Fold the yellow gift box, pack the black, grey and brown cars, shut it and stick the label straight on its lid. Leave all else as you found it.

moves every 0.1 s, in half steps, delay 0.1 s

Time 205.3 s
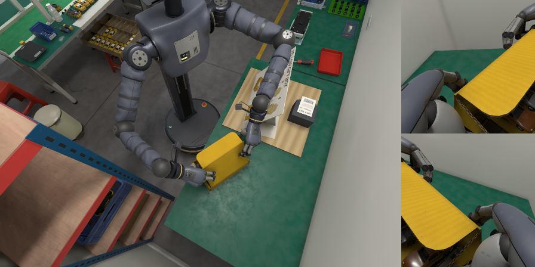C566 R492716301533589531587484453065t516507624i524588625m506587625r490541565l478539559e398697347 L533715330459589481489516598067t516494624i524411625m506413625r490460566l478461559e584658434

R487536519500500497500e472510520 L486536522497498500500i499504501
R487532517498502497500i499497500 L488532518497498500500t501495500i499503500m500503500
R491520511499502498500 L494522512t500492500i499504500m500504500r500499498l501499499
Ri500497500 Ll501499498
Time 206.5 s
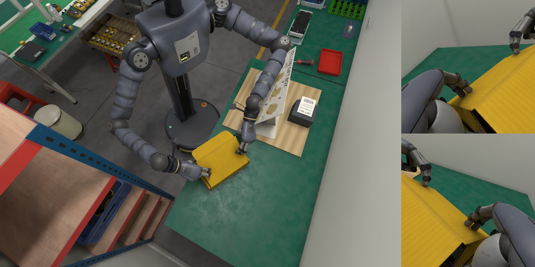C566 R487721307532591527586485451067t515506625i523587625m506589626r490541565l478539559e389698352 L531723334461589475482519596063t513491624i524413626m507413625r490459562l478460556e584669439

R478472528494508522500m501499499 L514502502500478500500
R480458537494508526500t499499500 L516504506500472500500i500501500m500501500
R503462545491512526500m501498499 L519502506498466501500m500501500
R543482550486518522500m500499500 L522502506497464500500t501502500i500501500r500500502l500500501e491534511
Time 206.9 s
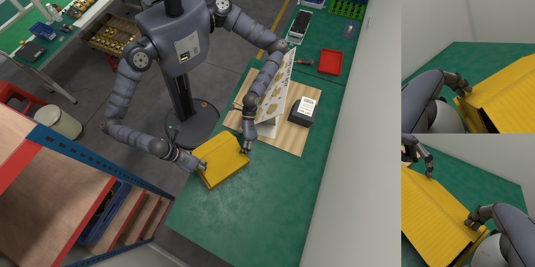C566 R482714313517597520584497445067t516506625i524588625m506588625r490541565l478539559e384692350 L535724335466588468465519592066t513493624i524412626m507412625r490459562l478460557e583676442

R574498555486520518500 L522504506497466500500l500500502e489528505
R588502558486518518500 L521504505498466501500t501502500r500500502e487528502
R588504558484518516500 L518512497498466501500t501501500i500499500r500500502e479532491
R584506555481518508500 L513522481497466500500l501500501e471534477
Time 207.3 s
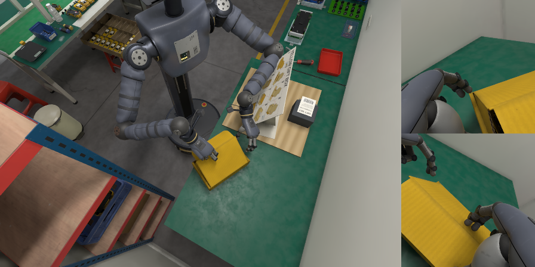C566 R495713323506599509576501435068t515506625i524588625m506588625r490541565l478539559e400696345 L539724336474588460444520580067t514494624i524413626m507412625r490459564l478460558e581683444

R560504543482514503500 L508534477499472498500e467532472
R527502520 L504540482499482498500e470528479
L502532489499490498500
L498522497502496499500
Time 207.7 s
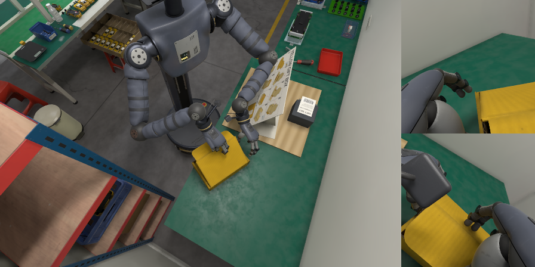C566 R508713331502600497569497427068t515505625i524588625m506588625r490541565l478539559e417700345 L542730332483587454429522567068t515495624i524412626m507412625r490459566l479460559e575690440

Ri500499501
hold
hold
R503508498498500497500t500499500i500501500m500502500
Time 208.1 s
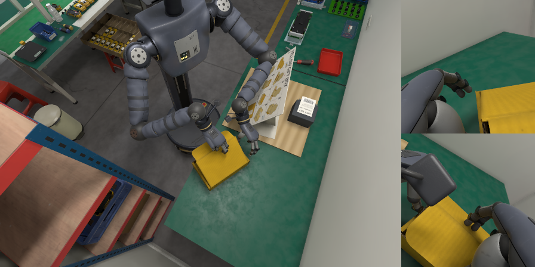C566 R508713332503600497569496428068t515505625i524588626m506588625r490541565l478539559e417700345 L542730332483587454428521566068t515495624i524412626m507412625r490459566l479460559e574690439

R507512500491500491500
R508518497486500488500 Lt500499501
R505522494484500484500
R503526490484500484500
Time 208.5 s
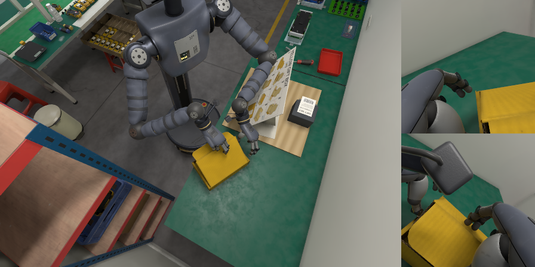C566 R509715332510599489568485428071t514504625i524589626m506590625r490541565l478539559e414702347 L542730332483587454428521566068t515495624i524412626m507412625r490459566l479460559e574690439

R505530489487500485500t501503500m500498500
R508530487492500489500t501507500i500498500m500496500r500500499l500500498 Lt501500501
R508528484495500496500r500500497l501500497
R510528483t501507500i500497500m500496500
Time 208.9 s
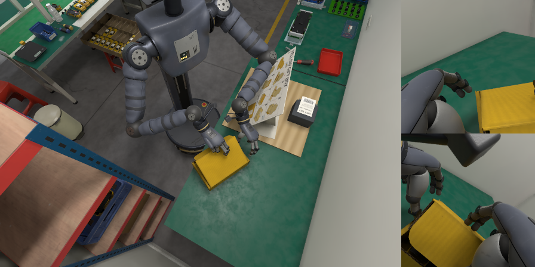C566 R511720330519596481566473430068t514505624i524589626m506587625r490541565l478539558e408705351 L542730332483587454428521566067t515494625i524412626m507412625r490459566l479460559e574690439

R510530483499500498500t501507500i500496500r500500497l501501497
R505530487497500495500t501506500i500498500m500499500r500500497
R501532492494500492500t500504500r499501498
R498532497493500490500t500503500i500501500m500501500r499501500 Lt501501500
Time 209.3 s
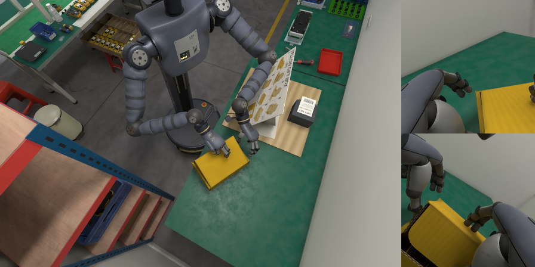C566 R512725328521595477566469431066t515506624i524587626m506586625r490541560l479540555e408707353 L542730332483587454428521566067t515494625i524412626m507412625r490459566l479460559e574690439

R494528502493500493500t500502500r500500501l500500501
R496522501501502502500r500500502
R499516498509500509500t500502500r500499502l500500502
R500512497509500509500r500500502 Lt501501500
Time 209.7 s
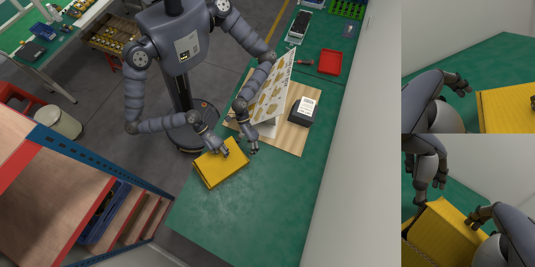C566 R511728330524594475564465432070t515504624i524589625m506588625r490541561l479540556e404709356 L542730332483587454428521566067t515494625i524412626m507412625r490459566l479460559e574690439

Ri500499500r500500502l500499502
Rt500501500r500500502
Lt501500500
R498510497501500502500m500498500
R492512506495500493500t500499500i499500500m500499500r500500501l501500501
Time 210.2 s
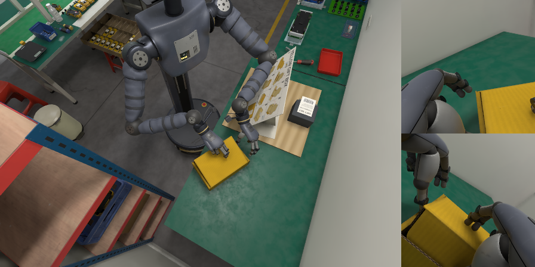C566 R511728330522595476565468431069t515505624i524589625m506589625r490541564l478539558e405709355 L542730332483587454428521566068t515495625i524412626m507412625r490459566l479460559e574690439

R483516517489500488500t500498500i500501500m500501500 Lt501500500
R479516525485500486500t500496500i500501500m500501500r500500502l500500501
R479514525485498486500l500500501
R484520519m500499500
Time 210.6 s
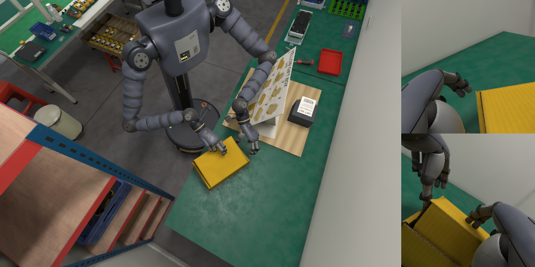C566 R508730333529590468562457434075t515504624i524594625m506593625r490541565l479539559e399711361 L542730332483587454428520566068t515495624i524412626m507412625r490459566l479460559e575690439

R489526513504500502500i500496501
R493528507509500509500i500495501m501497500
R495528506510500510500m501496501
R497528502511500509500i500495500e504496492
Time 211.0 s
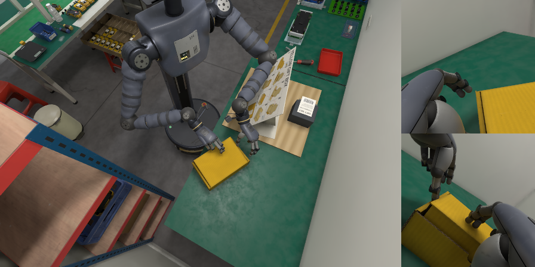C566 R506733337531590468562456435078t515502624i524594625m506594625r490541566l479539560e395712365 L542730332483587454428521566068t515495624i524412626m507412625r490459566l479460559e574690439

R498524501509500509500i500495500m500496500e506496491
R500516497m500495500
Lt500499501
hold
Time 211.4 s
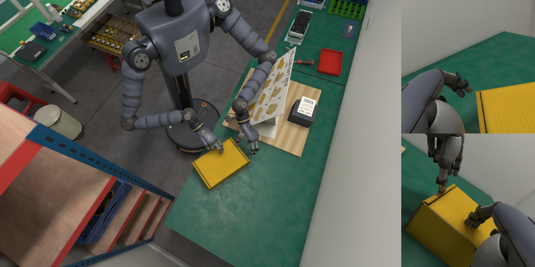C566 R505738338526593472564462433075t515502624i524590625m507593625r490541566l479539560e396712363 L542730332483587454428521566068t515495624i524412626m507412625r490459566l479460559e574690439

Ri500500501m500495500
hold
Ri500501500m499495500 Le505484489
Le514458478
R499504496503500500500 Lt501500500e513450473
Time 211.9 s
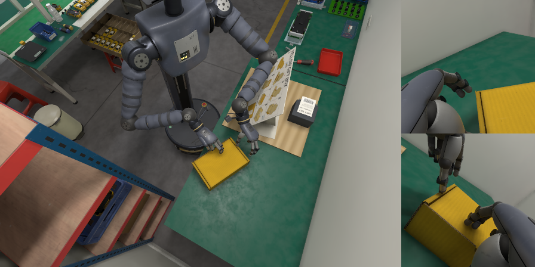C566 R505738338526592472564462433074t515502624i524590626m507592625r490541566l479539560e396712363 L542730332483587454428521566067t515494625i524412626m507412625r490459566l479460559e575687438

Ri500501500 Le510450476
Ri500501500 Le505448472
Le500448468
Le496446466
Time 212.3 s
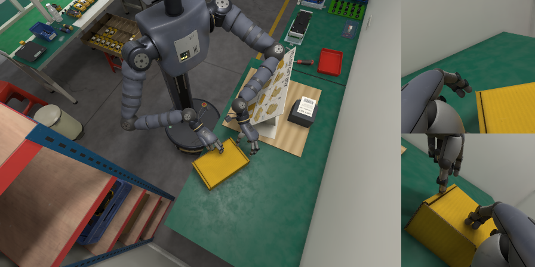C566 R505738338526593473564462433075t515502624i524591626m506592625r490541566l479539560e396712363 L542730332483587454428521566068t515495624i524412626m507412625r490459566l479460559e579674433

Le492442464
Rm500496500 Le486448463
L499520496e486470473
Le491496487
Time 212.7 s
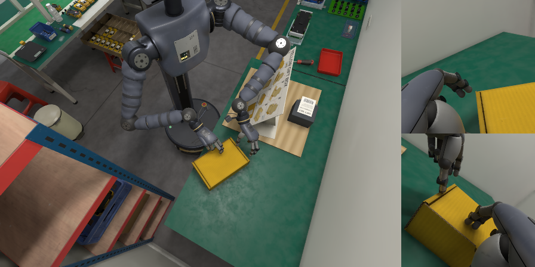C566 R505738338526593473564462433075t515502624i524591626m506592625r490541566l479539560e396712363 L542730332483587454428521566068t515495624i524412626m507412625r490459566l479460559e578660426

hold
Lt501498501
hold
L498520497
R505506497 L500522500499498498500 B500500499
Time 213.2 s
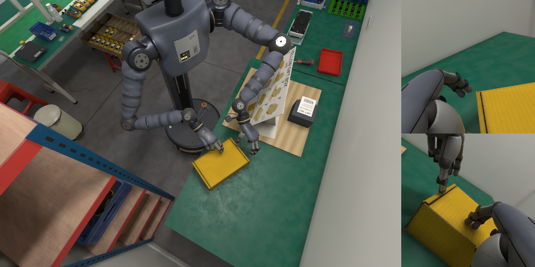C566 R505738338526593473564462433075t515502624i524591626m506592625r490541566l479539560e396712363 L542730332483587454428521566068t515495625i524412626m507412625r490459566l479460559e578657425

R506506498500498500500 L503522500t500498500 B500500496
R507506500m500497500 L506520501500496497500t499498500 B500500492
R509504499503498500500 L506520501 B500500488
R512504499503498500500 L508520504499496496500 B500500485
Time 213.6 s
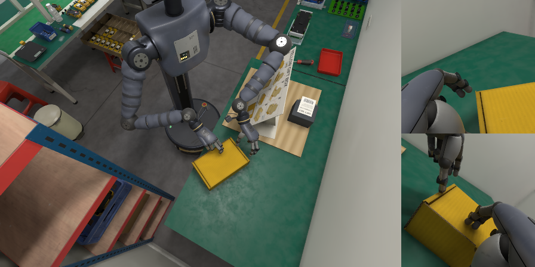C566 R505738338526592472564462433075t515502624i524591626m506591625r490541566l479539560e396712364 L542730332483587455428520566068t514495624i524412626m507412625r490459566l479460559e578657425

R516506501501496502500 L512522506498494497500 B500500483
R521506502501494502500m500498500 L516524508499494498500t506499501e502514506 B500500481
R526504501503494500500 L520526510499492498500t509499501e504512509 B500500480
R527504503502494499500 L522526514499492498500t512500502e505516511 B500500479
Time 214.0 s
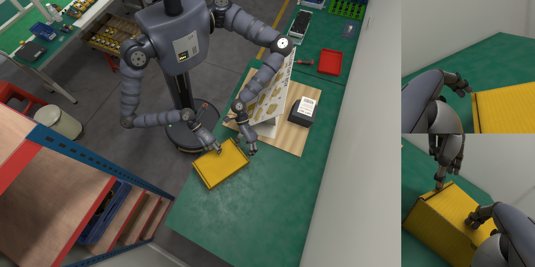C566 R502738337525593472563462432074t515502624i524591626m507591625r490541566l479539560e394713367 L540729330482588455430520568066t507493623i524412626m507412625r490459566l479460559e579656421

R531506505500494500500 L522526514499492498500t514500502e510516515 B500500478
R532506507501492502500m499499501 L525526514496490498500t516501502e507522513 B500500477
R532504507503492500500 L526528516496488498500t516502501e509522516 B500500478
R533504506502492499500 L534514517498488497500t503502500e515508521 B500500480
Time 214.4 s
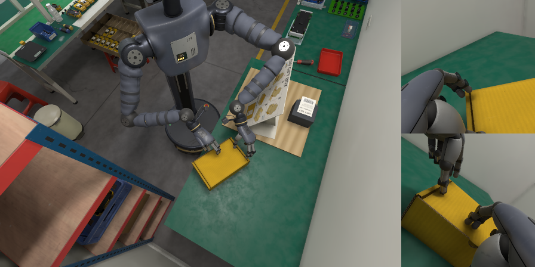C566 R501738336525593472562462431075t515502624i524591626m507592625r490541566l479539560e394715370 L537731329482587455430521569066t519493625i524412626m507412625r490459566l479460559e579656417

R535504512500492500500 L536512526499490498500t497501500e517508524 B500500483
R534504510501492502500 L537510525499492498500t495502500e517504524 B500500485
R531504510503492500500 L536510523500492497500t493503499 B500500487
R529506509503494500500 L532510521502492499500t491503499 B500500490
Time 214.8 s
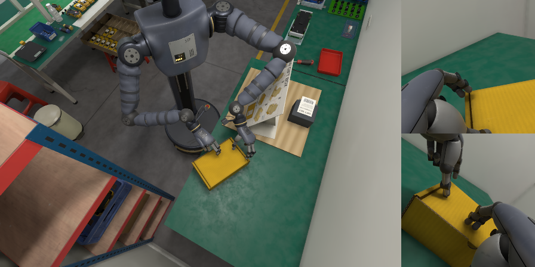C566 R502738336525592472562462432074t515502624i524591626m505591625r490541566l479539560e394716373 L538731329482587454430522568066t525493625i524412626m507412625r490459566l479460559e581657415

R524506510501494502500 L528510519502494499500t490503499 B500500493
R521506509m501500500 L524508517t488502500 B500500496
R519504506503496500500 L519508513500498497500t487502500
R515504504503496500500 L515510511500498497500t485501500
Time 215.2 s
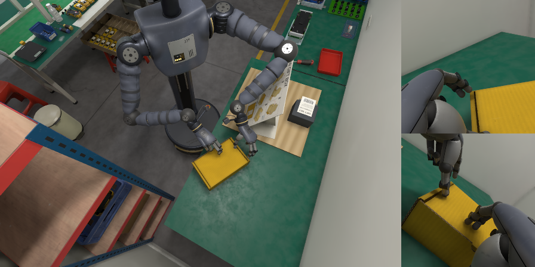C566 R503738337526592472563462432075t515502624i524591626m505592625r490541566l479539560e396716374 L540731330483587454428521566068t523495624i524412626m507412625r490459566l479460559e583657416

R508504501m501499500 L514512510502498499500t484500499
R506504501 Lt483500499
Rm502499501 Lt485500498
Lt484500498
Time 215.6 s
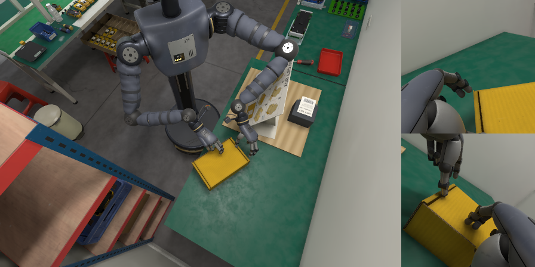C566 R505738337526593473564462433075t515502624i524591626m506592625r490541566l479539560e398717373 L541731331483587453427521565068t519495625i524412626m507412625r490459566l479460559e584657417

R503504500
Lt484500498
Lt484499499
Lt483499499
R502500499500500500500 L503498500500500500500t492493500i500504500m500506500
R502496499m500499500 L503488500t496488500i500510500m500512500
R500490497 L504476502t501489500i500510500m500512500
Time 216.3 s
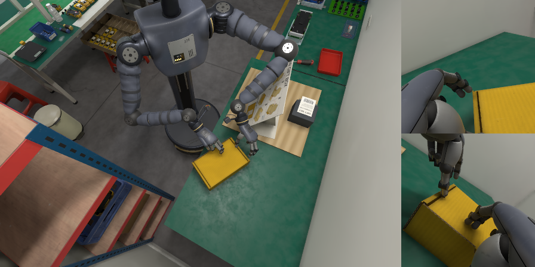C566 R505738338526592472564462433075t515502624i524591626m507592626r490541566l479539560e398717374 L541731331483587453426520564066t514494625i524413626m507413625r490459566l479460559e584657417

R499484498 L504462502t502490500i500511500m500512500
R497484500m499501500 L502448499498504497500t502491500i500505500m500506500e509466509
L508426494494508495500t501497500i500506500m500505500e514450517
R503496500499500496500 L521410492490512493500t500497500i500505500e522444534
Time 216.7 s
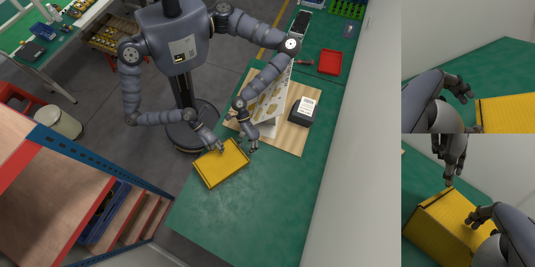C566 R506735337526593473564462433075t515502624i524591626m507591626r490541566l479539560e398716372 L542723331484586452427522565040t515481625i524425626m507428626r490459566l479460559e585653419

R516494508496498483500 L535402490489514491500i500503499e525448546
R527490517493496473500 L545404490487514492500t500491498i500505498m500505498r500500499l500500499e526456553
R531490522491496467500 L553410494485512493500t500498500i500501500m499500500r500501500l500500501e525462559
R535492522491496467500 L560414499484510494500t500499500m500499500e524468569
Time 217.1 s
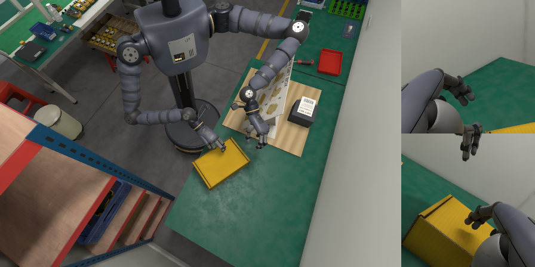C566 R509733339537588470560453435075t515502624i524591626m506592626r490541566l479539560e397717376 L549702328484583447435532569031t515477624i523430625m507431625r490459566l479460559e590641428

R540496521494498475500 L567420504485510496500r500500501e521478571
R541500520496498483500 L574428511485508496500e521488578
R540502515497498490500 L582436522482504498500e519498582
R536504509497500492500 L587450532483502500500
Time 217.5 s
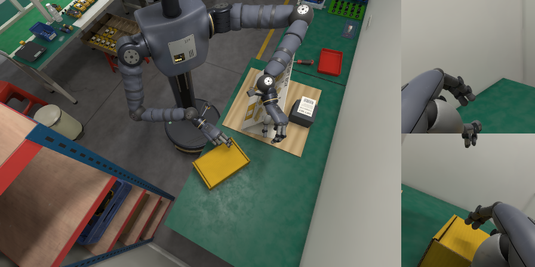C566 R518732343554578467551439439075t515502624i524591626m506592626r490541566l479539560e401723385 L563684328483577438442542569031t515476624i524430626m507430625r490460566l479460560e595636443

R530504501 L590462536484500502500
R527504496 L592472542485498503500
R528502485500504500500 L592482550485496503500
R533500474500506500500 L593490551486496505500e499526574
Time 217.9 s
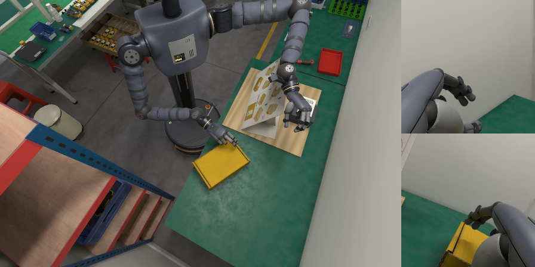C566 R524732344556575466549437440075t515502624i524591626m506592626r490541566l479539560e407725387 L581675335482569430442549565031t515476624i524430626m507430625r490460566l479460560e598640462

R537500466500508500500 L592496552489496505500e495518565
R543502460500510500500t500503501 L593502551489496505500
R542500453500512500500t500504501e559494490 L593504551492496506500
R541500451500512500500t499505501e556488489 L589504549493496505500
